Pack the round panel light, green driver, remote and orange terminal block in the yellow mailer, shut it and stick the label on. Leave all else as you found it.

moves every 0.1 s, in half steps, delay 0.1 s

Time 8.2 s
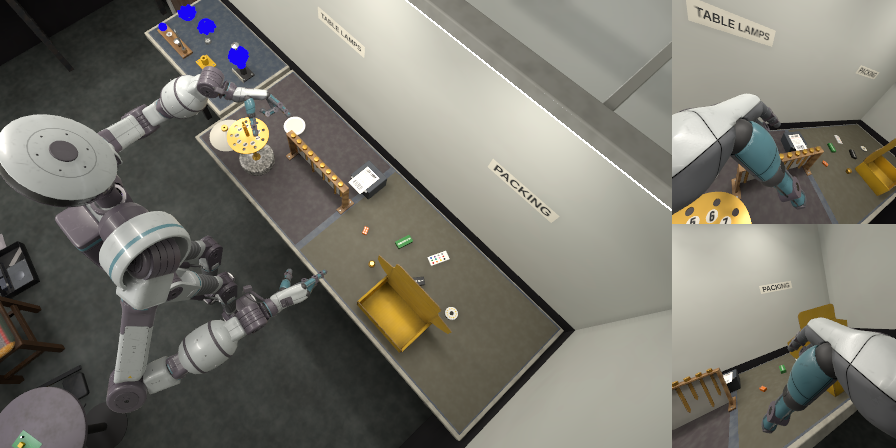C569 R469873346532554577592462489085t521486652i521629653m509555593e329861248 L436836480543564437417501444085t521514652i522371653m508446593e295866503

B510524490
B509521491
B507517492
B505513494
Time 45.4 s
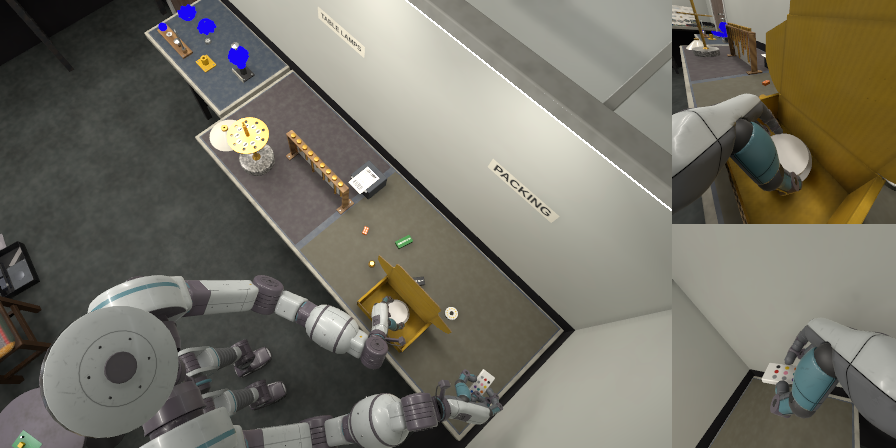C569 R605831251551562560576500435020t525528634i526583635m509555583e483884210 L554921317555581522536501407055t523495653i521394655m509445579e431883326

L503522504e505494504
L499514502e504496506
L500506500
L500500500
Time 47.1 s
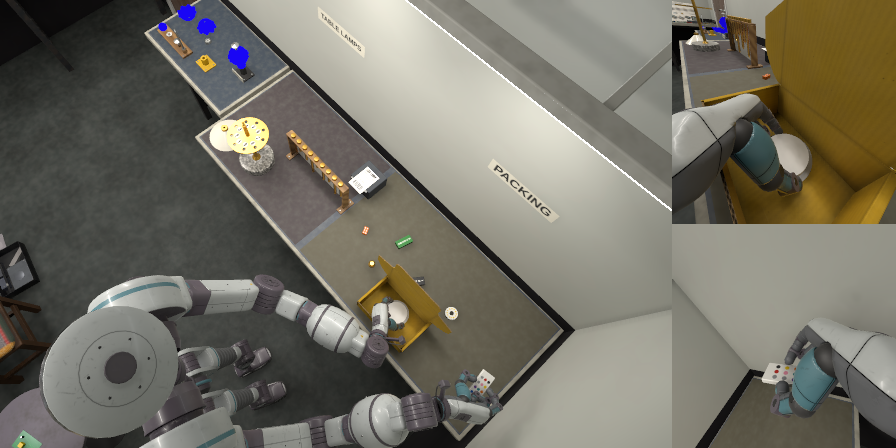C569 R605831251551562560576500435020t525528634i526583635m509555583e483884210 L554926317555581522537500407057t523496653i521393655m509445579e432882326

Lt500501500i500499500
Lt500505500i500494500m500500501
R496504503 L498496499t499506500i500491500m500501506
R484522519499502502500 L495472497m500500507
R467542540496504505500 L488446497501504498500t499501500m500500507
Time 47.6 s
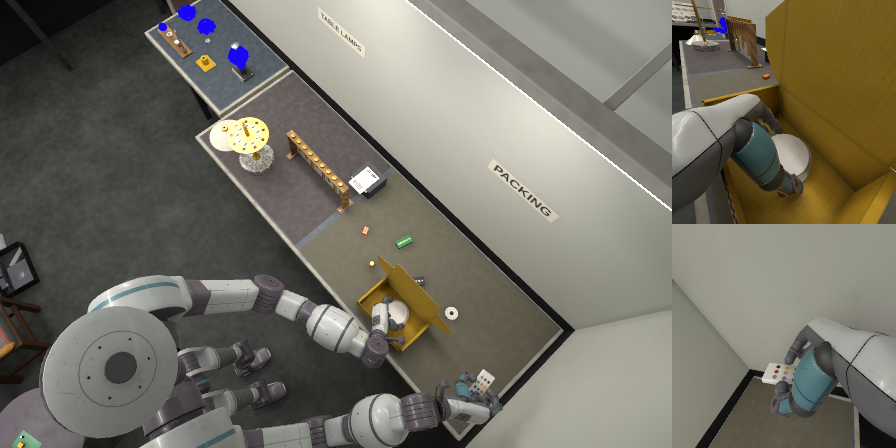C569 R605832251551562560576500435020t525528634i526583635m509555583e482884210 L554925317555581522537500407064t522501653i521387655m509445581e432882327

R452556557493504505500e463526498 L475420501502512492500m500500507e477504547
R444566564493506505500e463526480 L463408508504518487500m500500506e464504569
R443572566493506505500e460526487 L460402509505522485500m500500505e458502577
R443570566495504506500e469520482 L462402510505524485500e459498576
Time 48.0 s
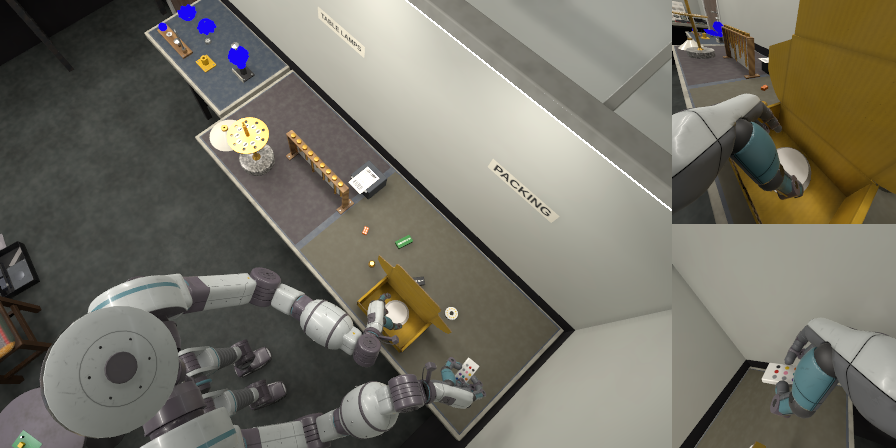C569 R596843262551566556574500432020t525528634i526583635m509555583e475889210 L550910317560578519530500404067t522502653i521383655m509446590e427883335

R446570565494504508500e471516490 L468400520504524487500e464488578
R447574563492504507500e467518504 L476402531503524490500e469478581
R445572567492504507500m500500501e478512496 L491402545503526495500e481468580
R445574567494506508500e480510499 L503408557502526501500e488460579
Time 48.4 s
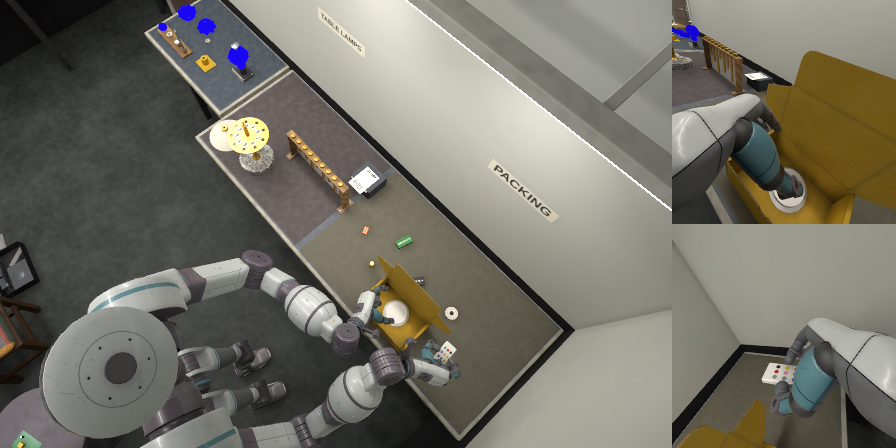C569 R584859275550570551571500430020t525528634i526583635m509555583e467894209 L543888320570571509513501401067t522502653i521383655m509445592e420880352

R446572565494506508500t500502499i501496498e487508500 L510410565503526504500e494452577
R446572565495504506500e490504502 L514408567503524504500e494448575
R446572565493504505500e488506510 L512410566502524505500e494446573
R444572564492504507500t499501499e497500510 L512410566502524505500e493444570
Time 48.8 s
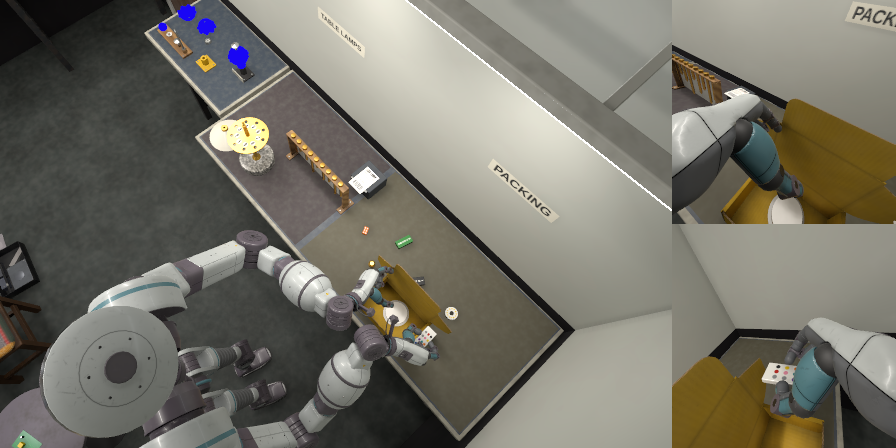C569 R572874289549575545568499427020t525528634i526583635m508555584e464895209 L545869333569572498494503400067t522502653i521383655m509445592e418871368

R443570566494506508500e495502520 L513414569505526504500e489442568
R447570563494506508500e483506534 L514418571505528504500e485440568
R452562557495504506500 L516428581502530505500e476440568
R465546545496502505500 L518440591502532505500
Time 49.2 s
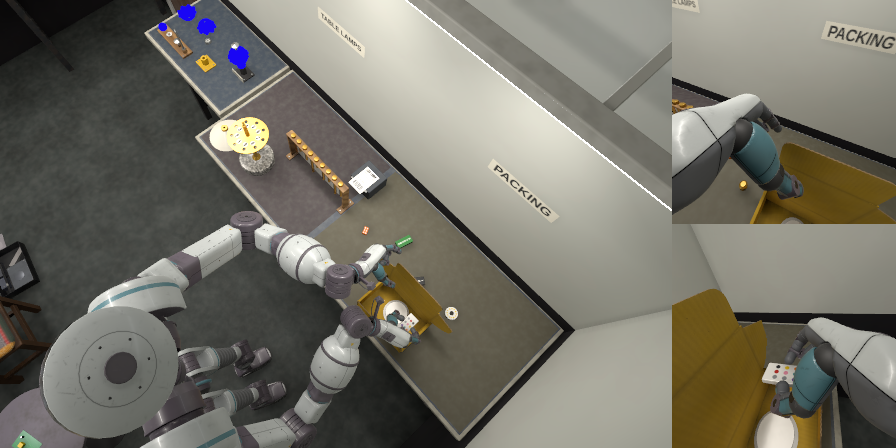C569 R561890302547579539565499424020t524528634i526583635m508555584e461897213 L547851347565575487475505403067t522502653i521383655m509445592e416858383

R479526525 L518468596504536506500
L520500596504538506500
L521534593504536506500
L520560587504532506500e457478533
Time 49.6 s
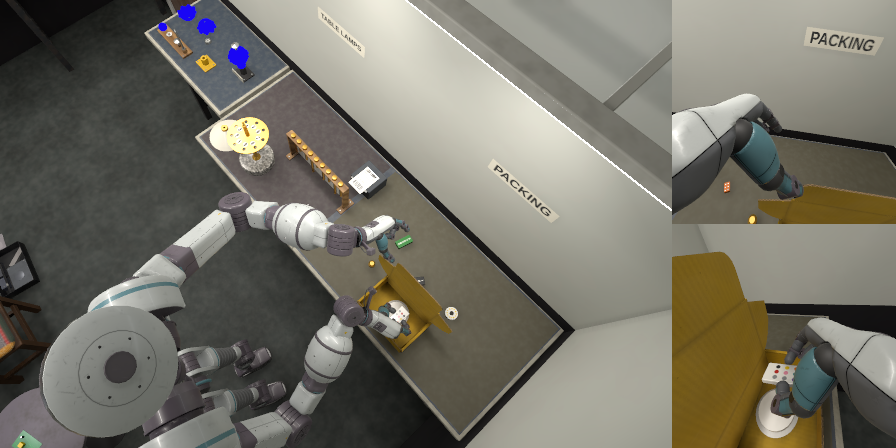C569 R555897308546581537564498423020t524528634i526583635m508555584e458898218 L551844366555579474451505413067t522502653i521383655m509445592e408848395

L518580578502530505500
L516586572502526505500
L515596565503524504500
L515596561503524504500
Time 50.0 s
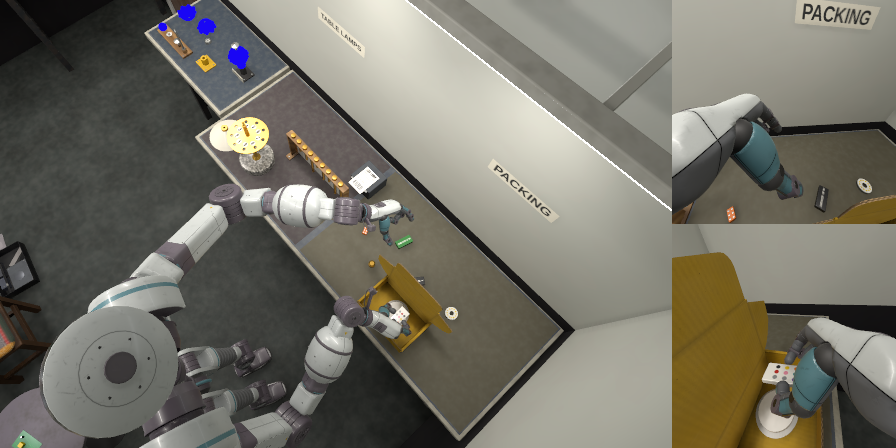C569 R555896308546581537564499423020t524528634i526583635m508555584e458898218 L554858382544582464433504426067t522502653i521383655m509445593e401844400

L513598560502524505500
L514596562502522505500
L515600561503522504500e521500493
L514598558503522504500
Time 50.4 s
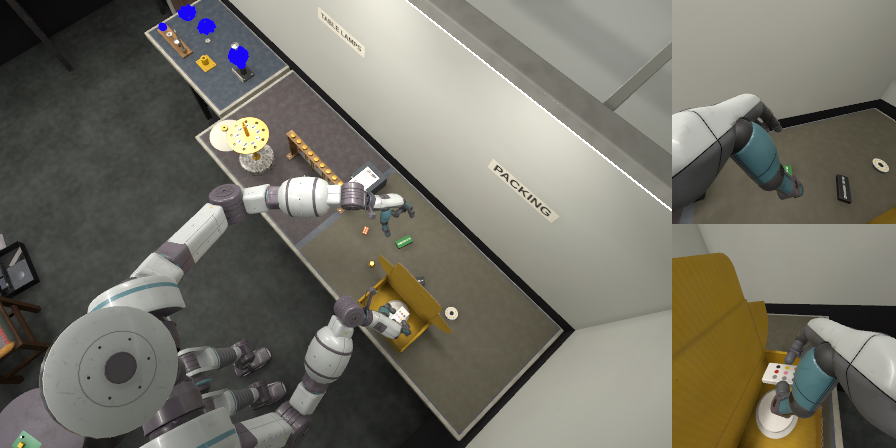C569 R556896308546581537564499423020t524528634i526583635m508555584e458898218 L557877395534584458420502440067t522502653i521383655m509445592e402844400

L512582553503520504500
L509562540503516504500
L506538521
hold
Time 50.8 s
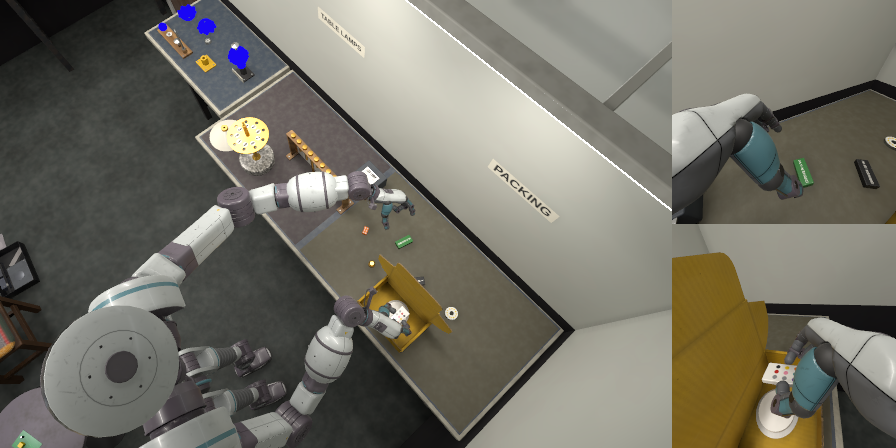C569 R556896308546581537564499423020t524528634i526583635m508555584e458898218 L559894405526585455412501452067t522502653i521383655m509445593e409845396

hold
L497500501
hold
hold
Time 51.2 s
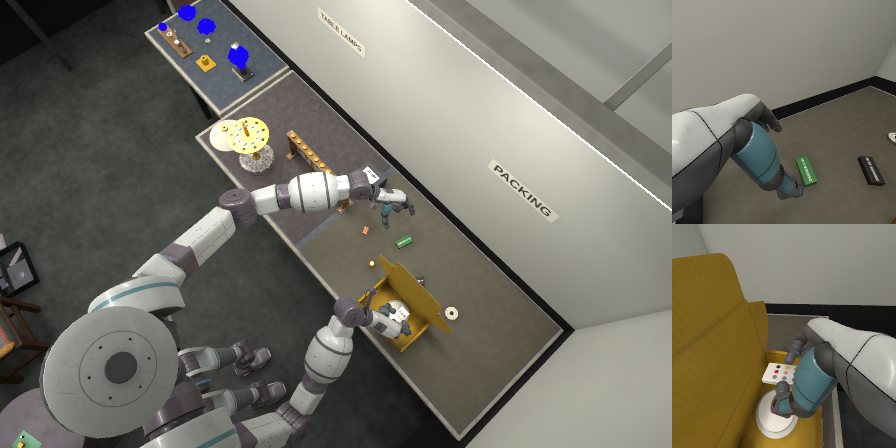C569 R555896308546581537564499423020t524528634i526583635m508555584e458898218 L559896406525586455412501453067t521502653i521383655m509445593e410845396

R502502501
L500502500
hold
hold
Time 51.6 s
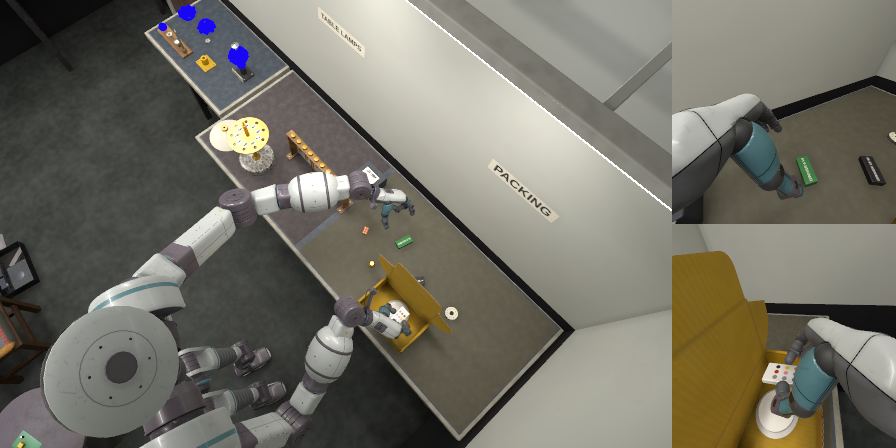C569 R556897308546581537564499423020t524528634i526583635m508555584e458898218 L559896406525586455412501453067t521502653i521383655m509445593e410845396

hold
R510526503
R521552508e502498496
R524568510t500502499e524490483
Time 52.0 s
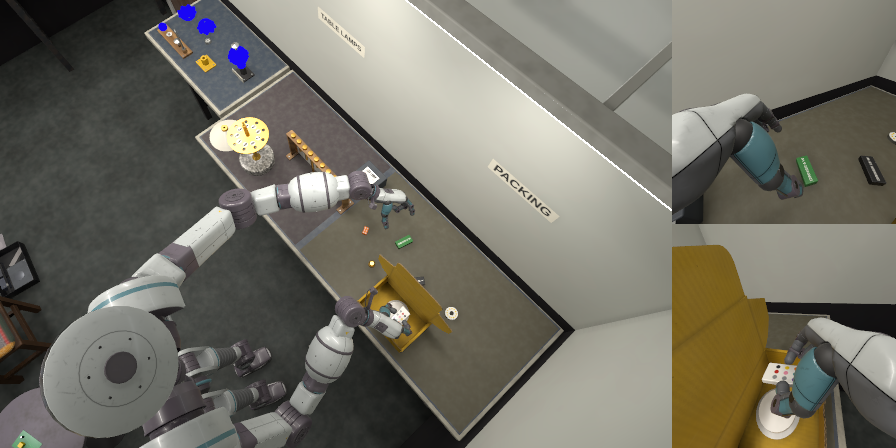C569 R557900309546581537564499423020t524528634i526583635m508555584e458898218 L559896406525586455412501453067t521502653i521383655m509445592e410845396

R526566510500502500500m500500499e547480472
R525568508t500503499i500495498m500500498e546480474
R525564508i501494497m500500497e525488490
R519556507t500503499m500501497e506496501
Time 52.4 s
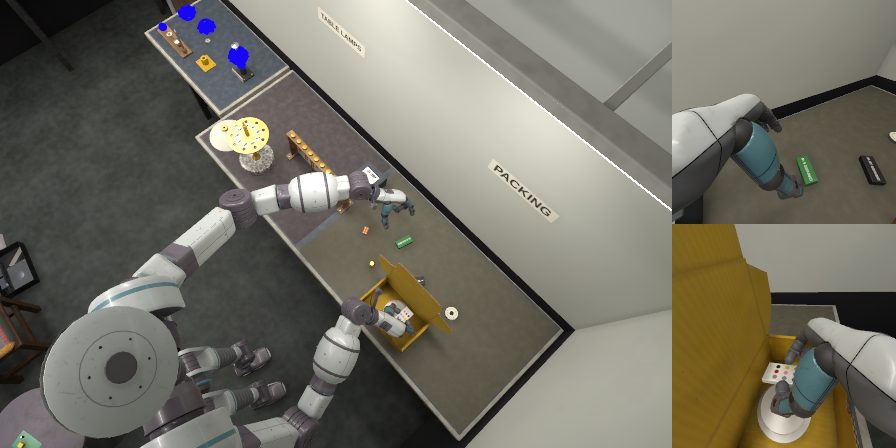C569 R563917311546581536563498423020t525529634i526583635m509555582e466894214 L559896406525586455412501453067t521502653i521383655m509445593e410845396

R512546508t500504499i501493497
R506538505m500501498
R505530503t500503498i501494497
R504516500t499502499i501494498
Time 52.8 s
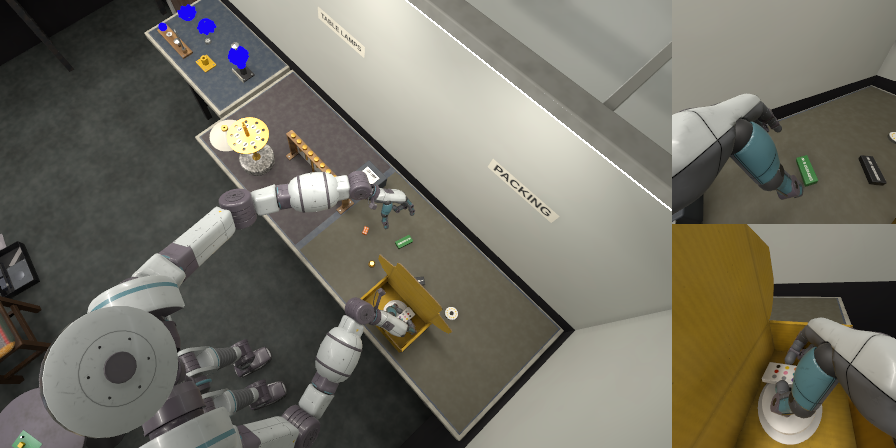C569 R565924312546581536563499423020t525529635i526583635m509556579e465894215 L559896406525586455412501453067t521502653i521383655m509445593e410845396

Ri501495498
R500506500i501494498
R500506500t499503498
R500500500i501493498
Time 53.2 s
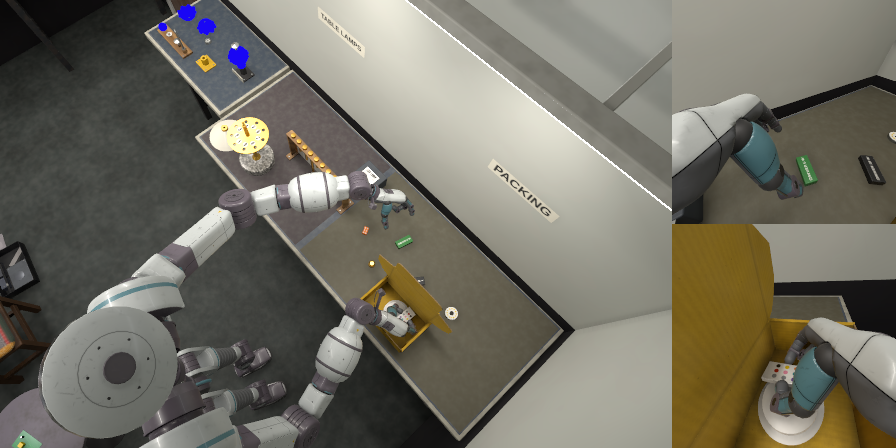C569 R566925313546581537564499423020t526529634i526583635m509556579e465894215 L559896406525586455412501453067t521502653i521383655m509445593e410845395

hold
L502498501
hold
hold
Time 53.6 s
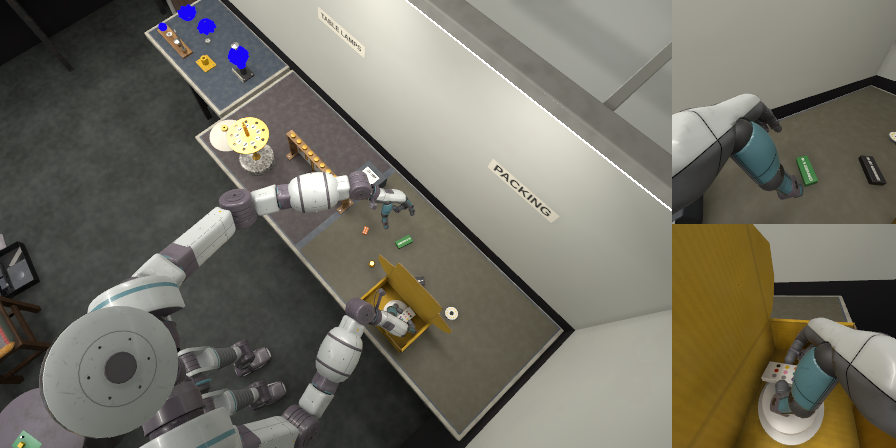C569 R566925313546581537564499423020t526529634i526583635m509556579e465895215 L559896406525586455412501453067t521502653i521383655m509445593e410845396

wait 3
Rt498502499 L501504498t500499500
R500502500t499501500i500497499 L506524492
R500504500t501500500i500500499 L513546482t500495501i501504501m500500499
Rt501499500i500501500 L518564473t500498500i501501500m500500501
Ri500501500 L521568470
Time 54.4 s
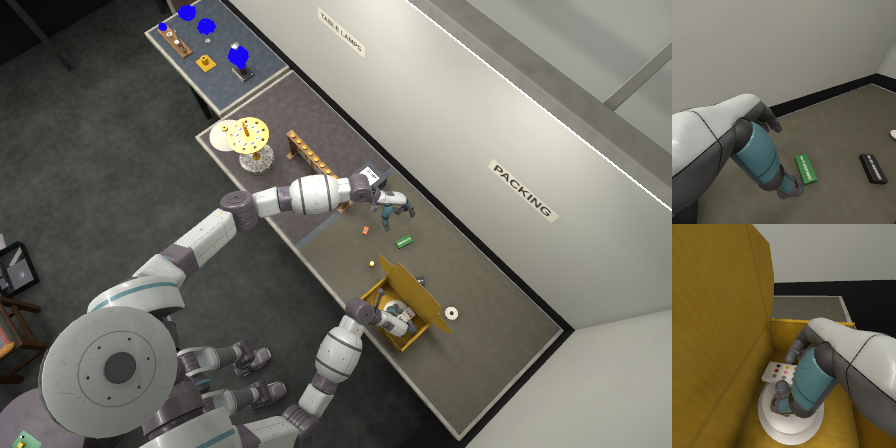C569 R565925312546581537564499423020t526529634i526584635m509556579e465895215 L560901404525586455412501453066t522501653i521384655m509445592e412847393

Rt499498500i500501501 L519570469t500496500i500502500m500500499
Rt500498500i500502500 L519566471t500501500i499500500m499500500
R500498500t499494500i499507500m500500501 L515564474
Ri499507500m500499506 L515554478500500500500m500500501
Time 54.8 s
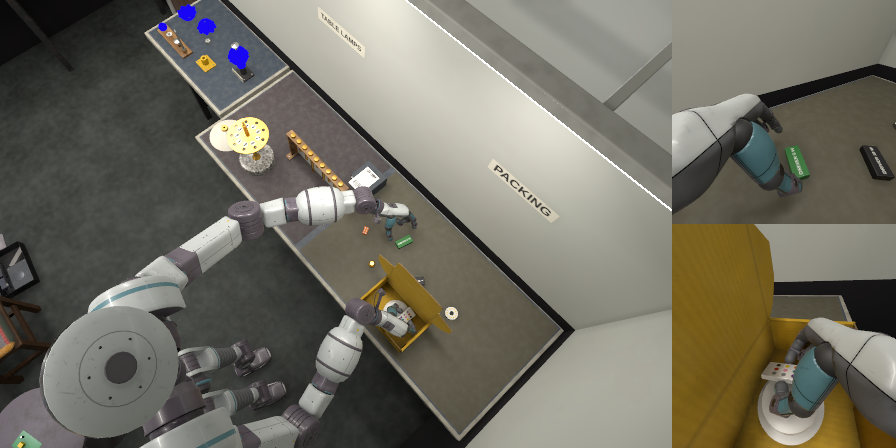C569 R566925312546581536564499423023t526527634i526585635m509556579e465895215 L564916398525586455412501453061t522497654i522386655m509445592e417853386

R500496500t499498499m500498509 L511540483t500501500
R500494500t499500499i499503500m500498509 L508528488
R495474496t499501499m500500507 L504522491
R491452491i499502500m500500505 L504520491
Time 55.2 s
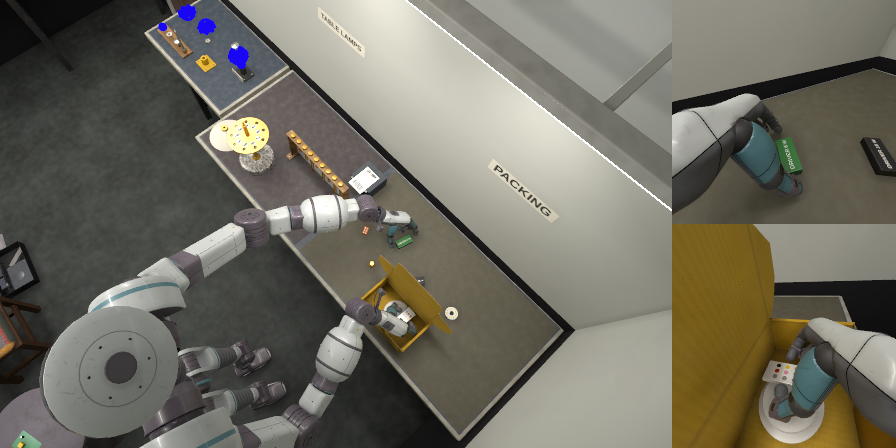C569 R566925313546581537563499423029t525523634i525592635m509554587e465895215 L567925394525586454412501453064t522499654i521385655m509445593e421856381

R486430487e507496486 L502512492
R482420482m500500502e511496486
R479414483i500499500e512494488
R480418486e512494493
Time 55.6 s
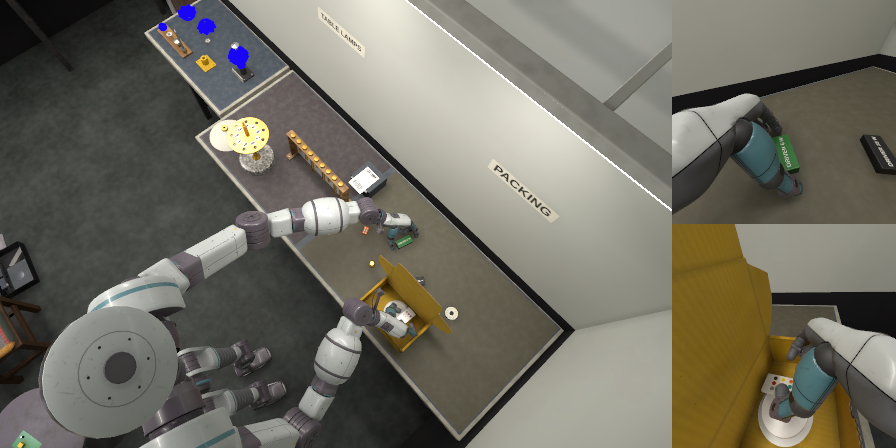C569 R563911310546581537563499423030t524523633i524594635m508554592e466894213 L567927393525586455412501453064t522500654i521385655m509445593e423856379

R486426489
R487444489
R494470495 Lt498500499
R499490497
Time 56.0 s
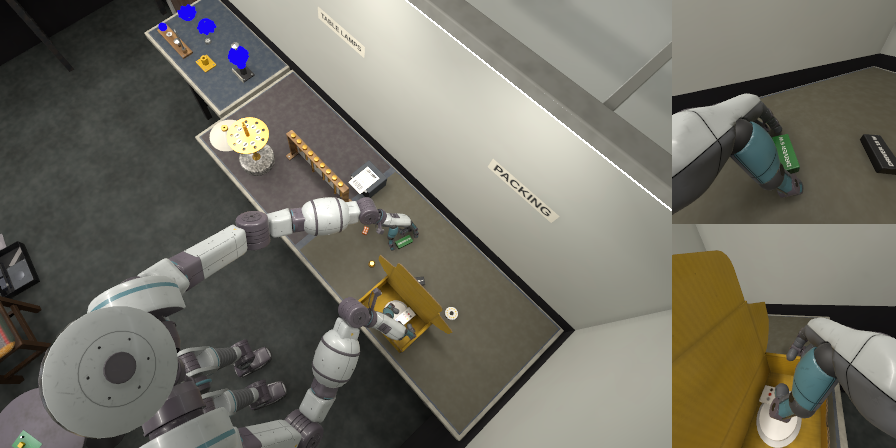C569 R559895307546581537564499423029t524523633i524593635m508554592e468893212 L567927393524586454412500453064t522499654i521385655m509445593e423856379

hold
R502498501
hold
hold
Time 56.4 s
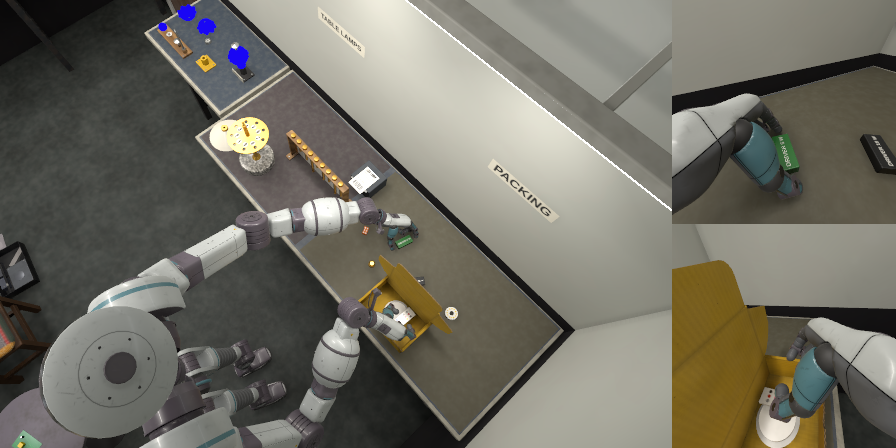C569 R559894306546581537564499423029t524523633i524593635m508554592e468893212 L567927393524586454412500453064t522500653i521385655m509445593e423856379

hold
R502498501
Lt497499501
hold
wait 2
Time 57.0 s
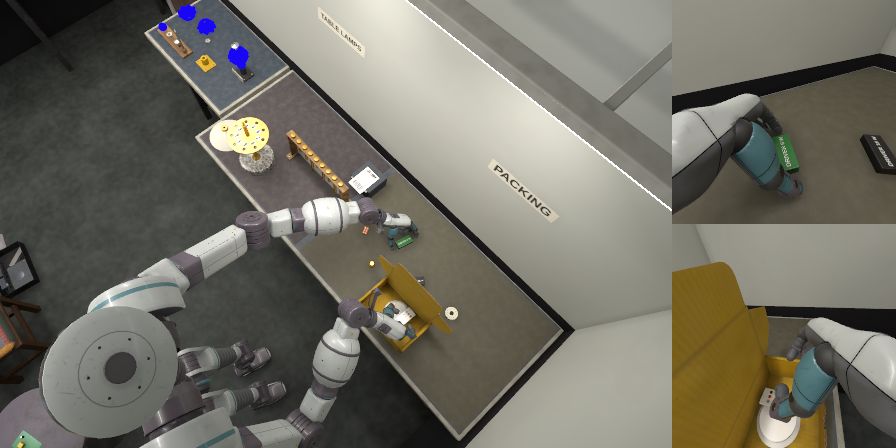C569 R559894307546581537563499423029t524523633i524593635m508554592e469893212 L567927393524586454412500453064t522499653i521385655m509445593e423856379

Rt500500501i500501502m500500501
Rt500495509i500509511m499501514
Rt502481518i502523518m498513538
Rt501471518i504530516m497548557 Lt497500499
Rt498471510i505524508m498572547
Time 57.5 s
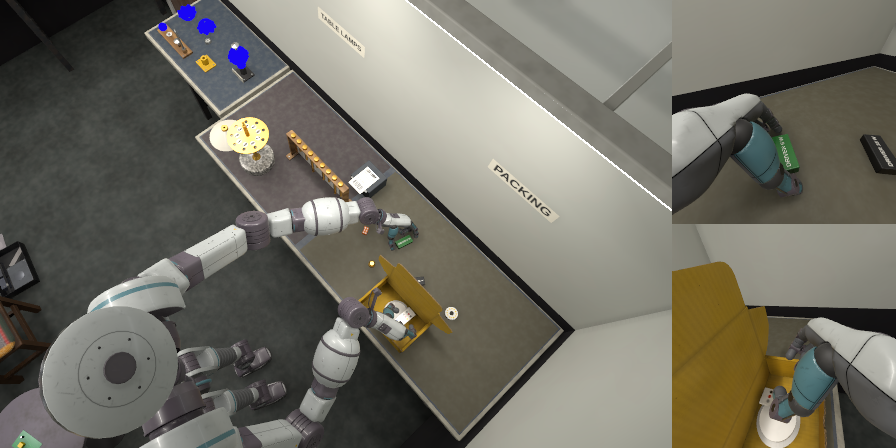C569 R559894307546581537564499423041t525517643i524603647m508555608e469893212 L567927393524586454412500453064t522499654i521385655m509445593e423856379

Rt497480501i504511501m499563523
Rt497491499i502505499m500530505
Rt498496499i501503499m500512499
hold
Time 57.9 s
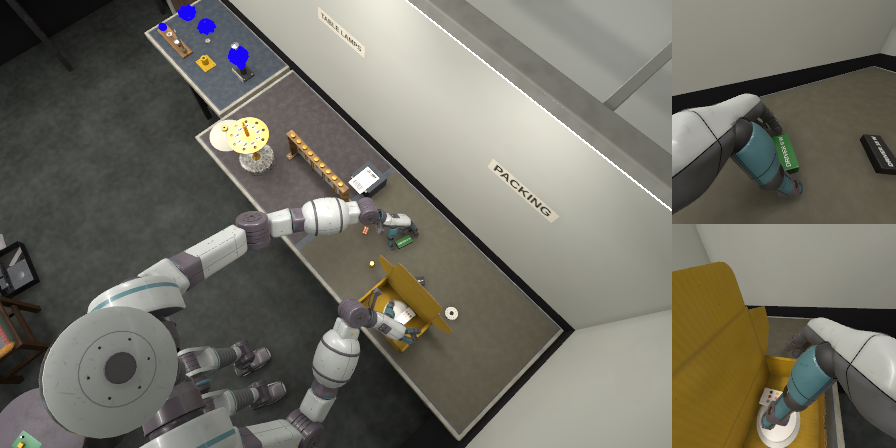C569 R559894307546581537564499423119t522487652i529628654m505626655e469893212 L567927393524586454412500453064t522500653i521385655m509445593e423856379

Lt497499500
R482500500501496498500t500504501i500495501m500497499 Lt499495500i500501499
R451502500500492496500t500507501i500491501m500492500e481512471 Lt499492500i500505499
R419504503499486493500t500510501i500488501m500489500e468518460 L500504500t500488500i501508500
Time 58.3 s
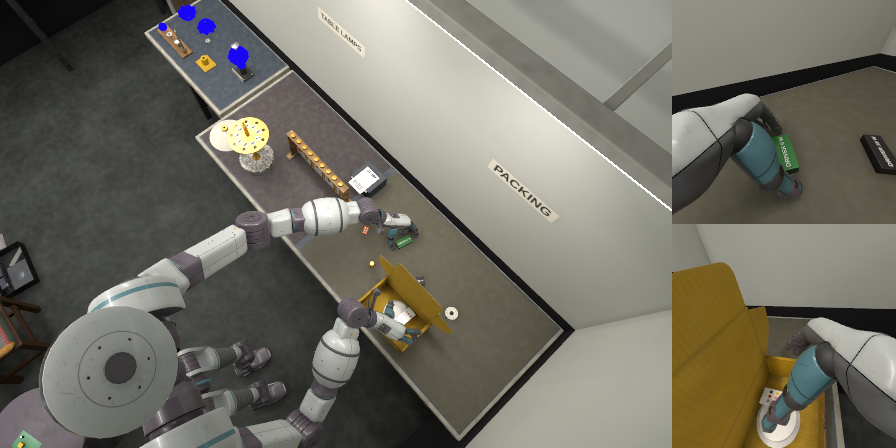C569 R556894307546580538565498424118t522488653i530627654m505628654e467894209 L567927393524586454412500453063t522499653i521386655m509445593e423856379

R400504509500482491500t500510500i500489500m500489500e459520456 Lt499487496i500510499
R397506523500478491500t499511500i500490500m500489500e459518462 Lt500486491i501511493
R402508541500478491500t499511500i500490500m500489500e464514478 Lt500488487i501511487
R411508559502478492500t500511500i500489500m500489500e472512498 Lt502492488i501503495e498496504
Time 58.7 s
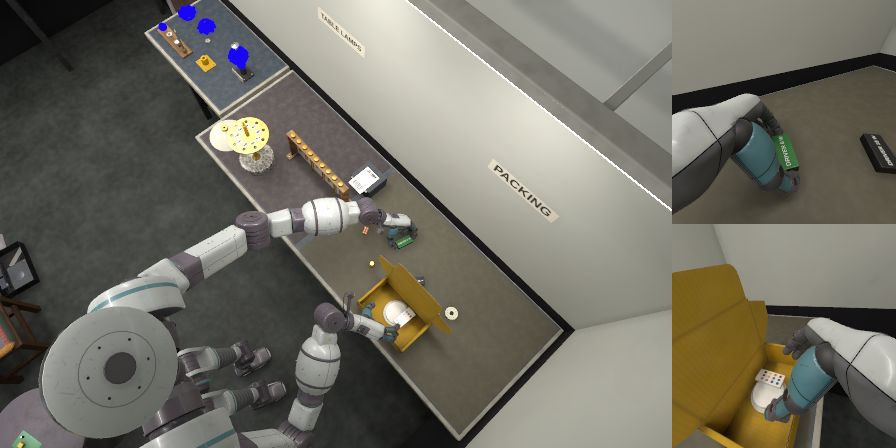C569 R538894309546578543573494432094t522500653i530614655m505616654e460897203 L567927393524586454412500453045t522486649i522397653m509445593e423856379

R421508575502478492500t500511500i500489500m500489500e480510517 Lt501495503i500503505m500500499
R432508585500478491500t500511500i500489500m500489500e487506531 Lt498500512i500508508m500501496
R441508594500478491500t500511500i500489500m500488500e493504541 Li501511504
R446508596502478492500t500510500i500489500m500488500e495500547 Lt499496505i501513500m500500496
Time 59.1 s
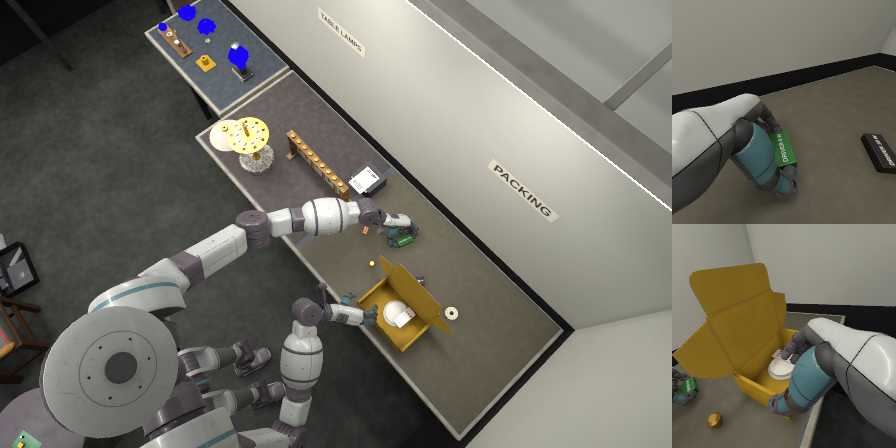C569 R521896324544575550582489444068t521513653i529600655m506602654e456899206 L567928393525586455412501453042t523483647i521397652m509445592e423856380

R449512595502480492500t500509500i500495500m500495500e495500547 Lt500491501i501509499m500500496
R453508597502480492500t500507500i500496500m500495500e500498551 Lt500488498i501510494m500500496
R460508601500478491500t500502500m500497500e505496554 Lm500500496
R476508604500476491500t500503500e511490554 Lt499489498m500500496
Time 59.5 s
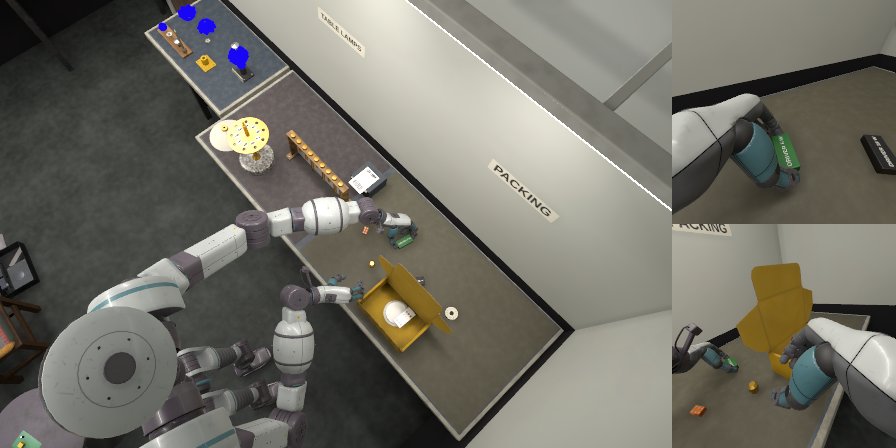C569 R510897345541572556589483457047t521524653i529591655m506592654e455899217 L567927393525586455412500453042t523486653i522400652m509446586e423856380

R497506607503476490500i500497500e522484555 Lm500500496
R518504604503476490500t500501500i500499500e534476554 L501492503m500500496
R538506601502476492500t500501500e542472551 L498476504
R548502588502480492500e542468547 L496452509m500499497
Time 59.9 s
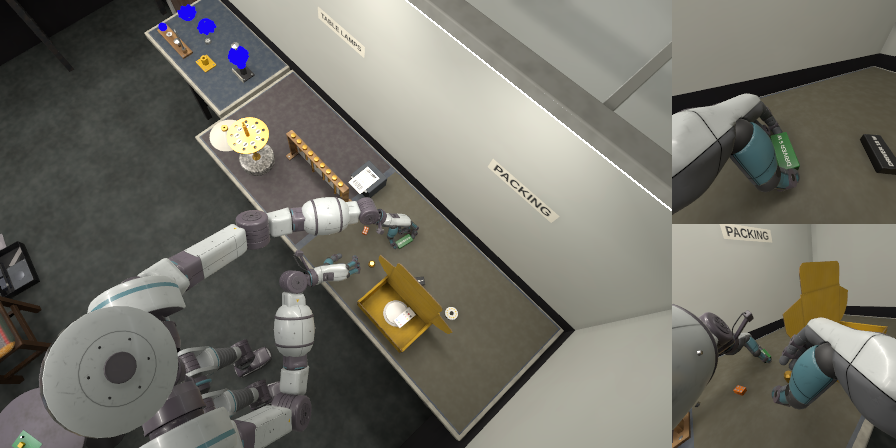C569 R507899368536569563593476472042t521526653i529588655m506589654e459896229 L567927393524586455412500453042t522486652i522400648m509446582e422856380

R545502571501484494500e537470538 L494438513
R534502545502488496500e526480524 L488430521
R517502520e513492509 L483424525
L481426529
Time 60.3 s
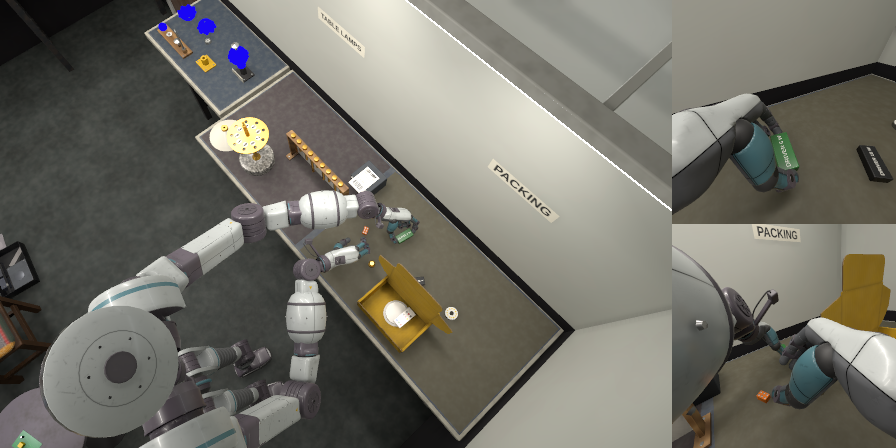C569 R516899384531567567595472484041t521527653i529589655m506589654e467890238 L565913397525586455412501453043t521486652i522401648m509445579e417851388

L485434526
L489458517
hold
L500498500
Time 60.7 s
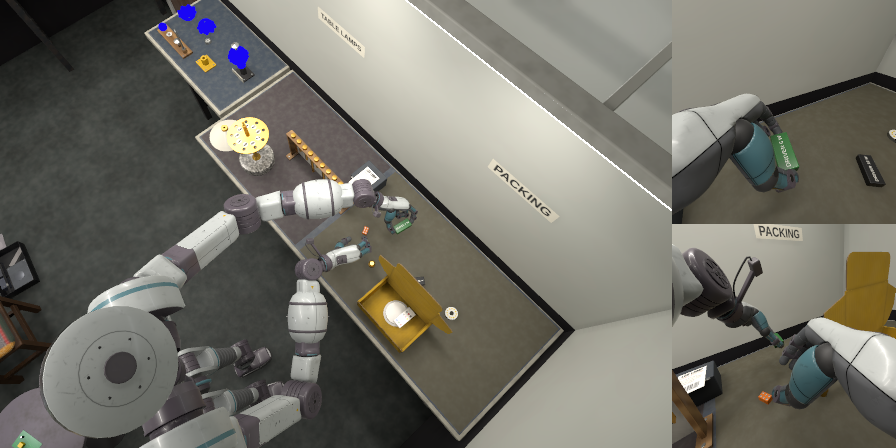C569 R516899384531567568595472484041t521527653i529589655m506589654e467890238 L563901401525586455412501453043t521486652i522401648m509445579e414848392

hold
hold
L500500500
R498502499
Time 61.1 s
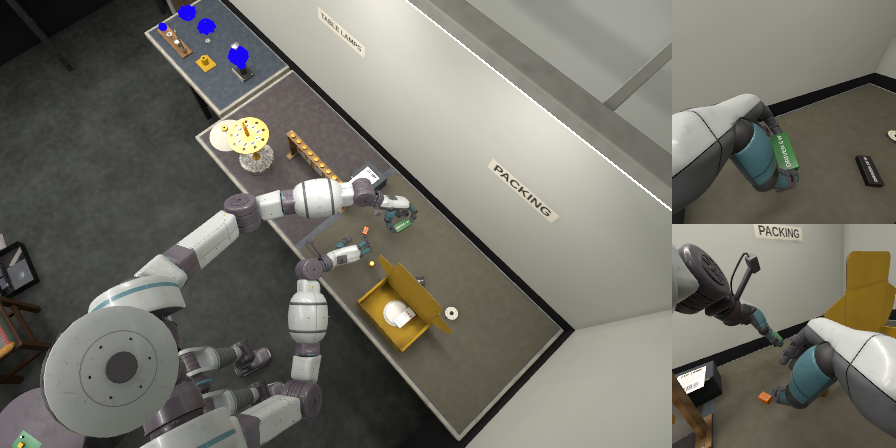C569 R516899384531567568595472484041t521527653i529589655m506589654e467890238 L563901401525586455412501453043t521486652i522401648m509445579e414848392

R498502499
R498502499
hold
Lt502488499i501509499m500499500
hold
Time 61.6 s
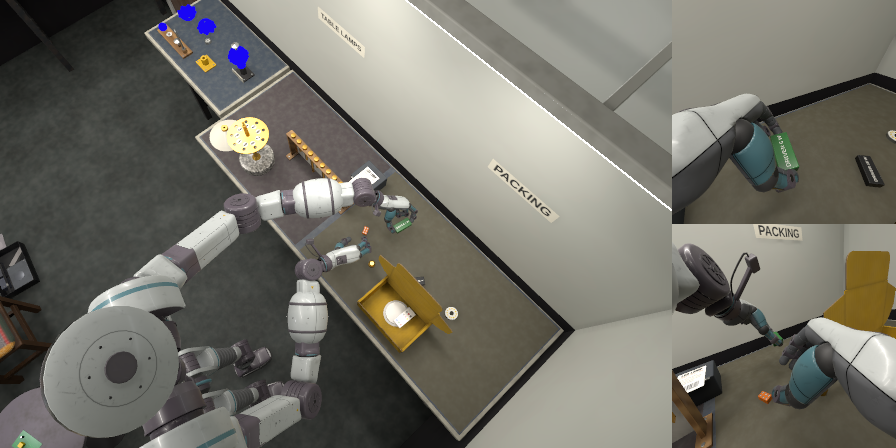C569 R516900384531567568595472484041t521527653i529589655m506589654e467890238 L563901401525586455412501453043t521486652i522401648m509445579e414848392

R501504503
R508520515
R516538530
R522552542
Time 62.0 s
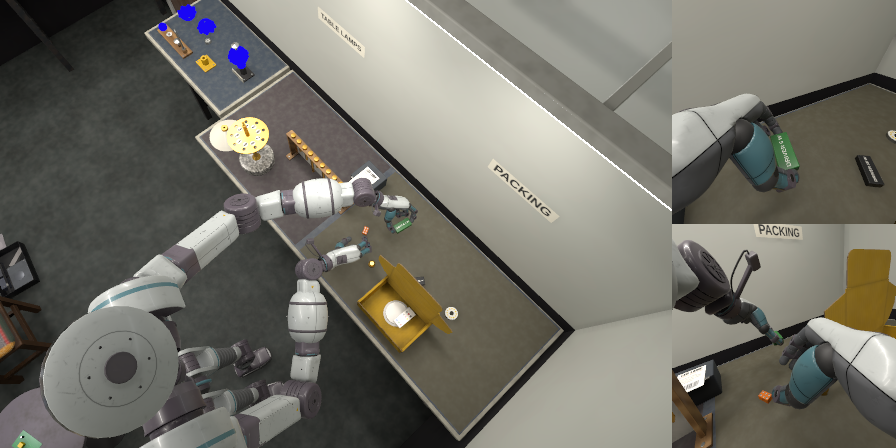C569 R517901385531567568595472484041t521527653i529589655m506589654e467890239 L563901401525586455412501453043t522486652i522400648m509444579e414848392

R526556546e499484544
R525556548e509476549
R526556546e527464549
R523554540500502500500e539456548
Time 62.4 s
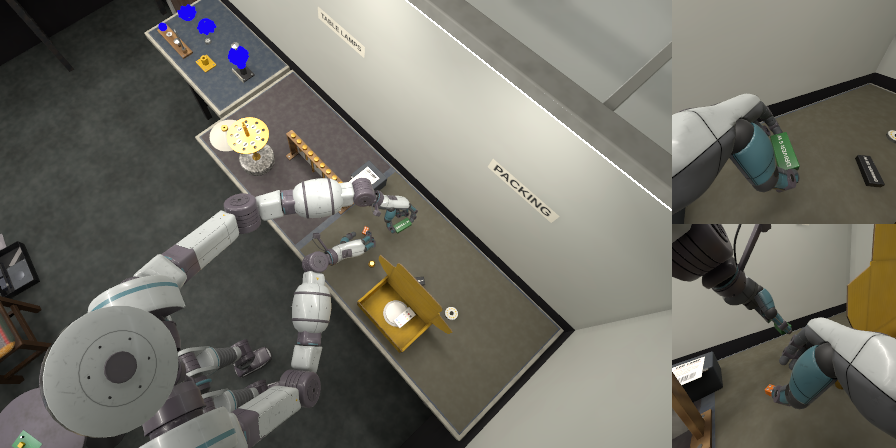C569 R522912395531567568595472484041t521527653i529589655m506589654e466887248 L563901401525586455412501453043t522486652i522400648m509444579e414847392

R523544536e540454546
R516532526e527462536
R510524516e515474525
R507516512e510482520
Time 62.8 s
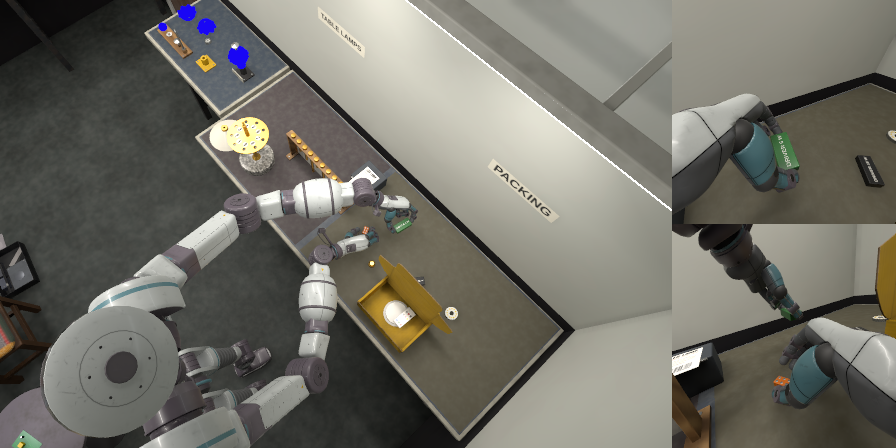C569 R526922402532566568594472483041t521527653i529589655m506589654e473878257 L563901401525586455412501453043t522486652i522400648m509444579e414848392

R505514513e507484521
R503514508 L500502500
Rt498497500
R504508502498500499500t497496501
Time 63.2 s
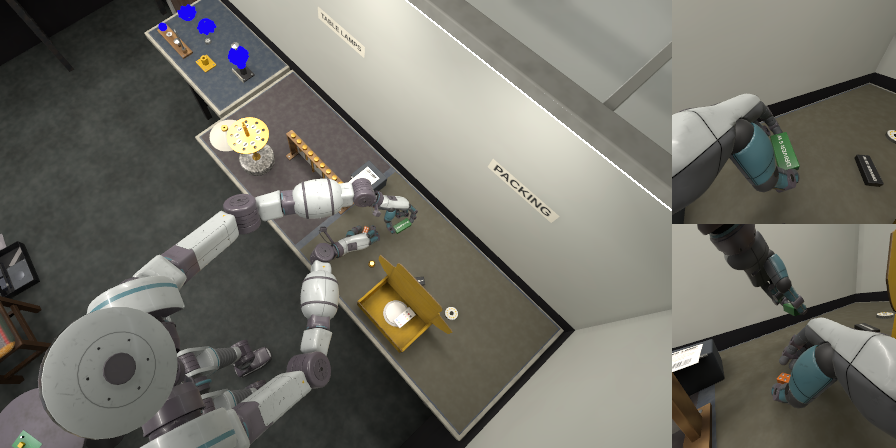C569 R527924405532566568595472483038t524530653i529589655m506589654e475875261 L562901401525586455412501453043t522486652i522400648m509444579e414847392

Rt496495501
Rt496497501i500497500m500498500
R504506502t497502500i500494500m500495500e504494506
R505506503t497503500e511488505
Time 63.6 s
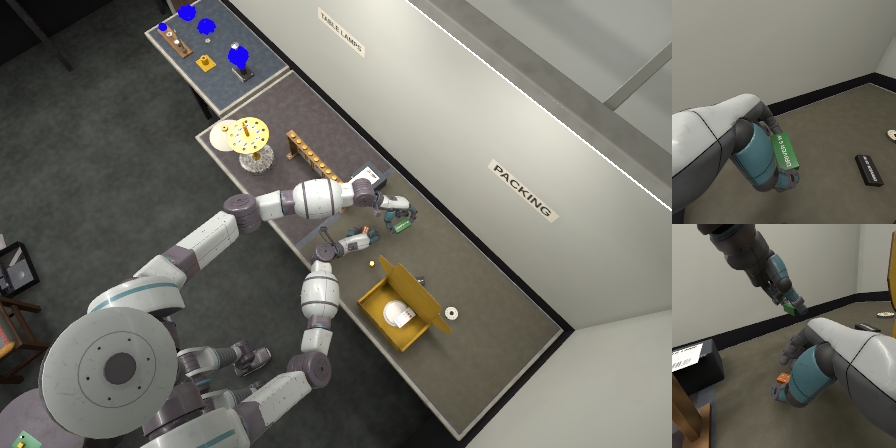C569 R527924405531567568595472484038t524530653i529588655m506589654e475875261 L562901401525586455412501453043t522486652i522400648m509444579e414848392

R508504502t497503500i500494500m500495500e513486506
R506502501t497503500i500494500m500495500e513488504
R504500500t497503500i500494500m500495500
R503500499t497503500i500494500m500495500
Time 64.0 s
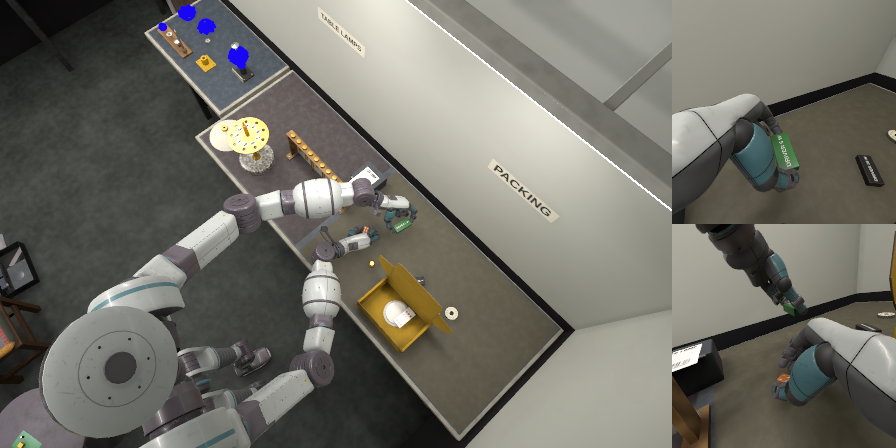C569 R528925405532567567595472483028t524533653i529581655m506583654e478872261 L563901401525586455412501453043t522486652i522400648m509444579e414848392

Rt497503500i500494500m500495500
Rt498504500i500494500m500495500
Rt499504500i500494500m500495500
Rt499504500i500493500m500495500
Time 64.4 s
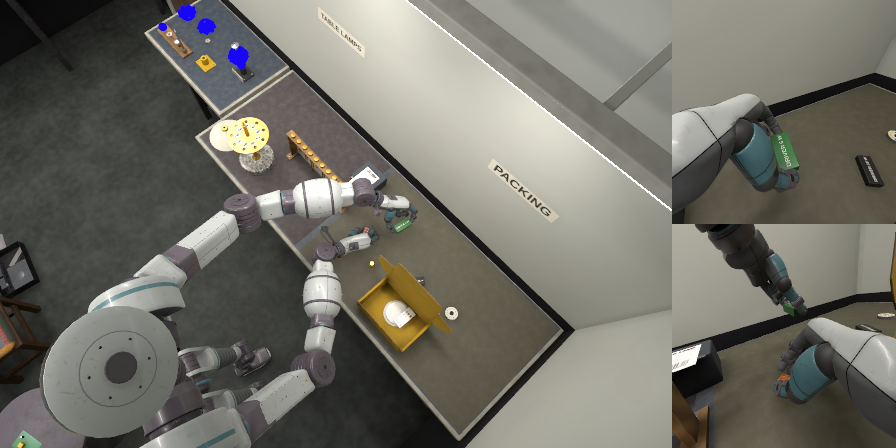C569 R528925405532567567594472483016t522537653i529572655m506576655e478872261 L563901401525586455412501453043t522486652i522400648m509444579e414848392

Rt499504500i500493500m500495500
Rt500501500i500498500m500499500
Rt500505499i500497498m500498499
Rt501509497i500496497m500497498
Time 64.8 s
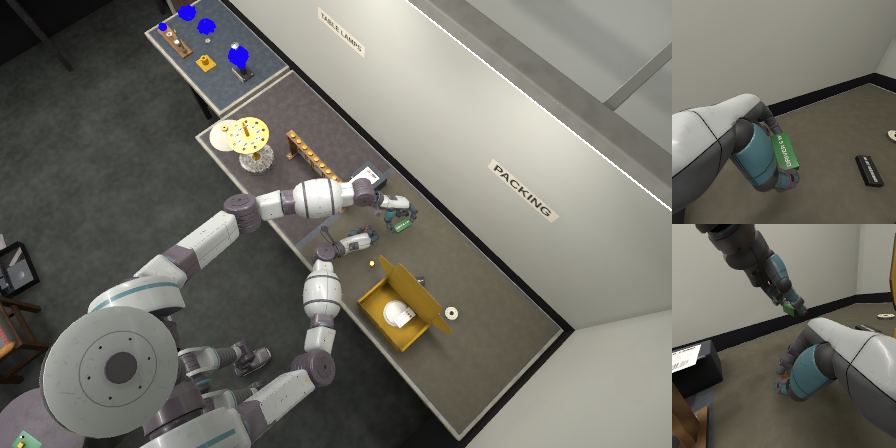C569 R529924405532567567594471483010t522539654i529566655m506574655e478872261 L563901401525586455412501453043t522486652i522400648m509444579e414848392

Rt501511497i500494497m500495498
R500498500t500509497
R496480494t499508498i500496499m501493497e500508487
R495456487t499506499i500498500
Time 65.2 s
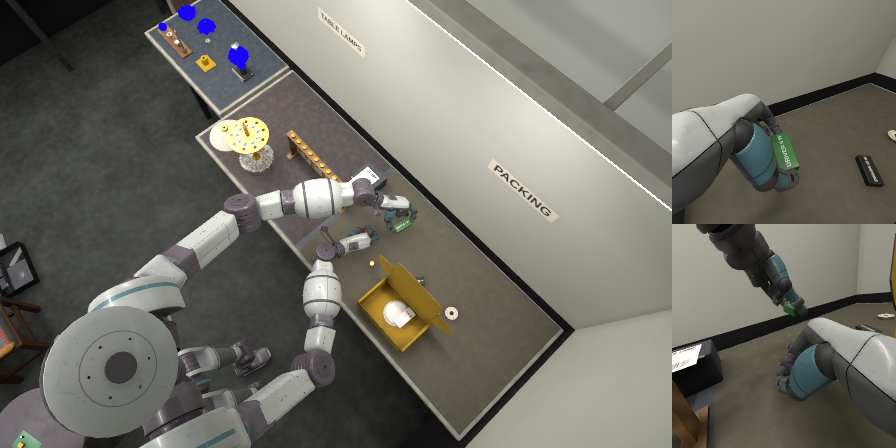C569 R528924405532567567594471484004t523543652i529562652m505575655e478872261 L563901401525586455412501453043t522486652i522400648m509444579e414848392

R488436474t498504499i500499500
R484426461t498505499
R476426444502502501500t499507497i500499499e528508438
R474432430503506504500t499509497i500498499m500493497e524512434
